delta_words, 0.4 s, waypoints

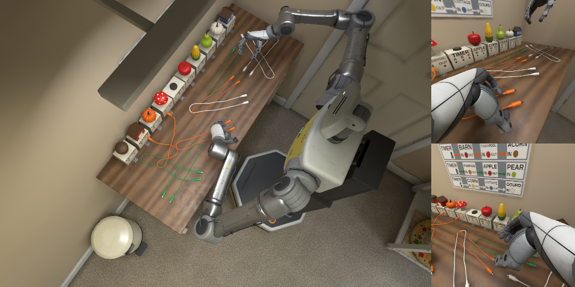R 227 1310 853, -26 84 -48, -88 0 48, 40, tips 14 23 134, 25 79 135, 6 79 135, -11 80 131. L 143 1478 517, 48 84 25, 46 0 -89, 24, tips 15 -23 122, 17 -79 123, 7 -47 80, -11 -43 71. Base. Camera 1513, 5 96 29, 100 -6 0

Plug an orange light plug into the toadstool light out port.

R right 0 close 1t500500500i500500500m500500500r500500500 L right 5 down 5 away 6 tipaway 0 close 3t500497500i500503500m500500499r500500500 B500500500
